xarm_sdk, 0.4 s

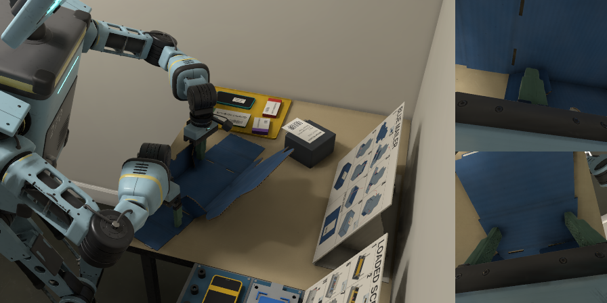R 356 -78 15, 0 0 -100, -85 53 0, 105. L 441 150 42, -4 -7 -100, -52 -85 8, 0. Base. Camera 623 -1145 1131, -6 77 -64, 100 7 0
right.set_servo_cartesian([356.1, -78.4, 14.6, -180.0, 0.3, -121.7])
right.set_gripper_position(813)
left.set_servo_cartesian([440.5, 150.1, 41.9, 175.1, 0.0, -31.4])
left.set_gripper_position(0)
base.move(0.0, 0.0, 0.0)

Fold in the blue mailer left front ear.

right.set_servo_cartesian([356.2, -78.3, 0.8, -180.1, 0.2, -121.6])
right.set_gripper_position(814)
left.set_servo_cartesian([435.9, 136.7, 60.5, 175.1, 0.0, -31.3])
base.move(-0.1, 0.0, 0.0)
